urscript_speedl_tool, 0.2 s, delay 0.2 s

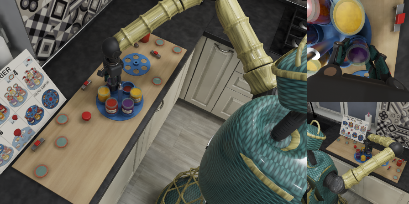R -80 1050 789, 0 100 0, -54 0 84, 53. Base. Camera 2036, 9 83 55, 99 -11 0

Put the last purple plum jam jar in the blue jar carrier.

speedl(in_tool([0.000, 0.001, 0.002, -0.01, -0.04, 0.00]), a=5)
rq_move(104)
set_base([0.000, 0.000, 0.00])
